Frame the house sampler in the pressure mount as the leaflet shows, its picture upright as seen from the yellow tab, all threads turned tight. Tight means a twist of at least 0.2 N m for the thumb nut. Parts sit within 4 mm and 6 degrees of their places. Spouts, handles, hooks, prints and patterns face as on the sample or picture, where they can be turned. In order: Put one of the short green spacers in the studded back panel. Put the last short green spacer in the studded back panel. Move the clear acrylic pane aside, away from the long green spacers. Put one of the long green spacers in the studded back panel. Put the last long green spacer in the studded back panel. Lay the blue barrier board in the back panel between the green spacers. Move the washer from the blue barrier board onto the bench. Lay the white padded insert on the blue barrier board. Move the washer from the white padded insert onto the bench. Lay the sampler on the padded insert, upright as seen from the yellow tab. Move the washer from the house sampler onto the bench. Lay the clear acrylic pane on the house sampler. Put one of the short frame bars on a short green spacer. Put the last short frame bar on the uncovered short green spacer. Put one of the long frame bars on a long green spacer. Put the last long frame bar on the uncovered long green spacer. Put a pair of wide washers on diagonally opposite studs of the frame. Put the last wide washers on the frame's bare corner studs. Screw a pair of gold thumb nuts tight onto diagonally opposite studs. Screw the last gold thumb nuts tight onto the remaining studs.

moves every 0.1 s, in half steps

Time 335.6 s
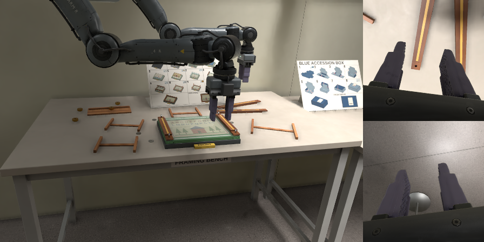C522 R532580457499600500598501522040e444529462 L577580592500600499485501599048e486526586

hold
L500500500
R500502500
R500510500e500510500 L500510500e500508500
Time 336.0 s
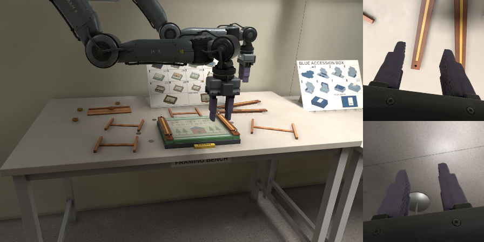C522 R532580457500600500598500522040e444530462 L577580592500600500485500599048e486526586

R500524500e500524500 L500526500e500524500
R498540500e500536500 L498540500e500536500
R498550500e500540502 L500548500e500540500
R500550502e500542502 L500550500e500540500
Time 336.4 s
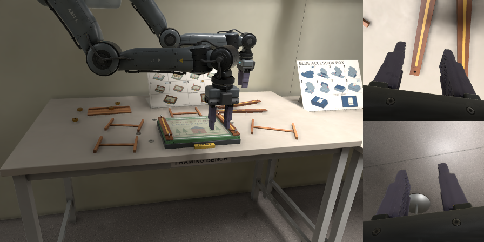C522 R532589457500600500598500522040e444536463 L577589592500600500485500599048e487533586

R502542502e500542500 L500542500e500542500
R500538500e500542498 L500538500e500542500
R500538498e500542498 L500538500e500542500
R500532500e499540496 L500532500e500540500
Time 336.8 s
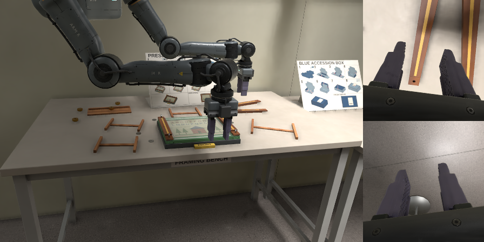C522 R532597457500600500598500522040e444546463 L577597592500600500485500599048e486542586

R500516500e501528496 L500516500e500528500
Re501510496
hold
hold
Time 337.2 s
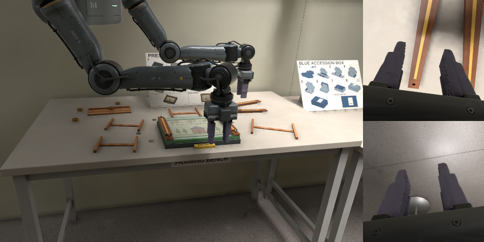C522 R532600457500600500598500522040e444550462 L577600592500600500485500599048e486546586

hold
L500520500
L500538500
L498558498
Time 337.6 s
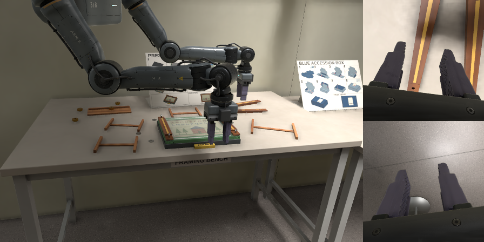C522 R532600457500600500598500522040e444549462 L577604592500600500485500599048e487546586

L498570498
L498564498
L500550500
L500534502
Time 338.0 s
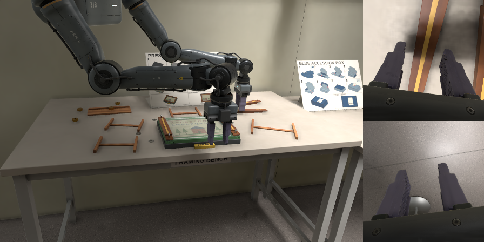C522 R532600457500600500598500522040e444549462 L577618591500600500485500599048e488545586

L500522500
L500510500
L500502500
L500500500500500500460
L500500500500500500460
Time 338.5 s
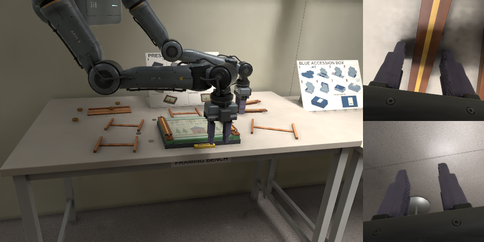C522 R532600457500600500598500522040e444549462 L577621592500600500485500599048e489544586

L500500500500500500460
hold
L500500500500500500461
hold
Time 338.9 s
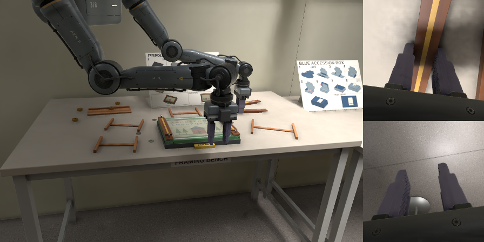C522 R532600457500600500598500522040e444549462 L577621592500600500485500599027e489544586

hold
hold
L500484500
L500462500
L498436498
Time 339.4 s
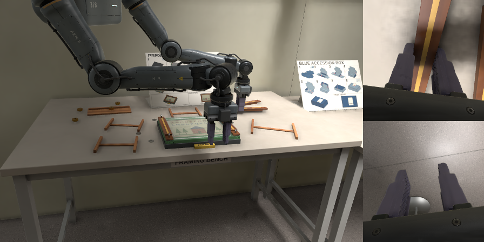C522 R532600457500600500598500522040e444549462 L577617592500600500485500599027e488545586

L492420491
L476428468500496500500
L457448443500492502500
L444474425500490502500
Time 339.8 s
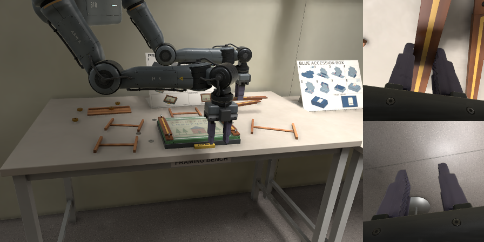C522 R532600458500600500598500522040e444549462 L571601585500600500482500598027e481550584

R500500500 L439490422500488500500
L437500420500488500500
L439502422498488502500
L439500422498488502500
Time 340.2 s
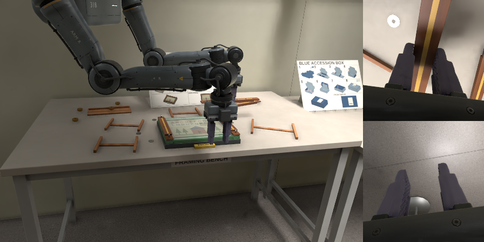C522 R532600457500600500598500522040e444549462 L558600567500600500473500596027e469555580

L438500420500488500500
L438502420500488500500
L439502422500488500500
L441500421500490500500
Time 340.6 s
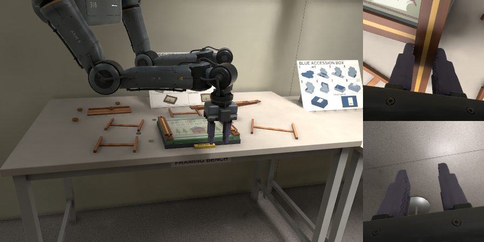C522 R532600457500600500598500522040e444549462 L544600549501600500464500593027e460558580

L439500422498490500500
L439500424498488502500
L444500427500488502500
L457500445500492500500
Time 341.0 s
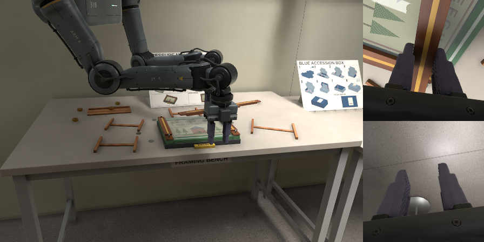C522 R532600457500600500598500522040e444549462 L531600532500600500456500590027e456559579

L471500463498496500500
L487500482
L497498494500498500500
hold
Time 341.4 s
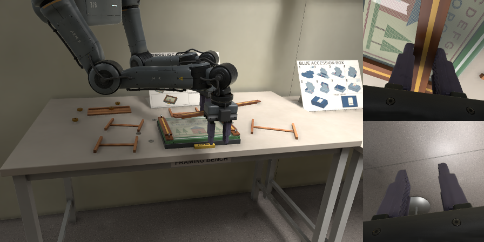C522 R532600457500600500598500522040e444549462 L527600527500600500454500589027e455559579

hold
hold
hold
B500500496
B500500482
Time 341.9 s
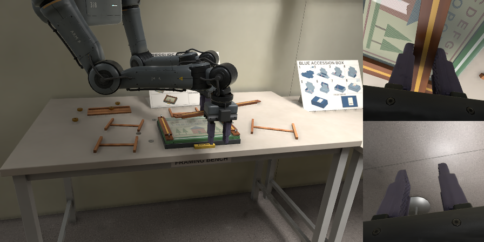C522 R532600457500600500598500522040e444549462 L527600526500600500454500589027e456559579

B500499464
B500499450
B500499442
B500500442
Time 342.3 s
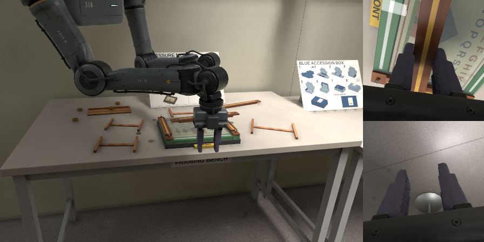C522 R520600440500600500600500508040e434549458 L525600509500600500467500594027e462559571

B500500449
L500500502 B500500462
B500500480
hold
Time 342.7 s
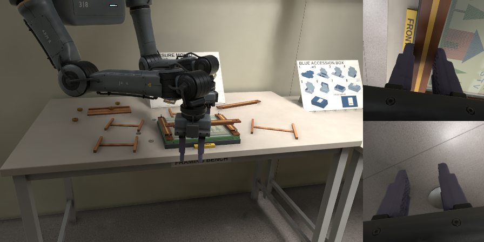C522 R509600427500600500600500496040e425549456 L522600495500600500479500598027e467559565

hold
hold
hold
L500502500
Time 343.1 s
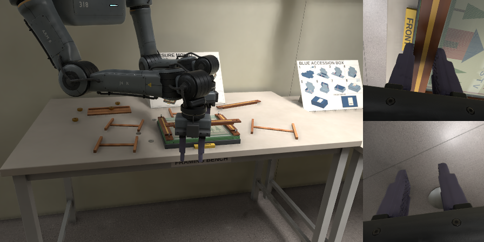C522 R509600428500600500600500496040e426549456 L523600496500600500478500598027e467559565

L500518500
L500534500
L500536498
L500530498
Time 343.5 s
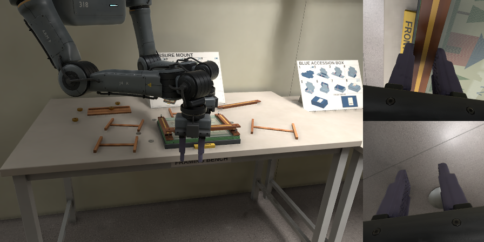C522 R509600428500600500600500496040e426549455 L523606496500600500478500598027e465560564

L500526500
L500522500
L500512500
hold
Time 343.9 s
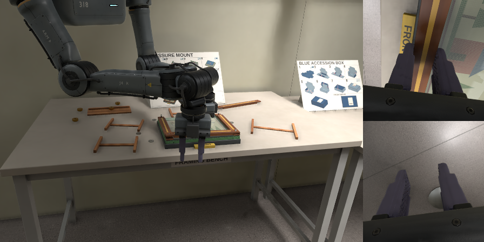C522 R509600428500600500600500496040e426549455 L523610496499600500478500598027e464560563

hold
hold
hold
L498494498512500500500
L497490496522500500500
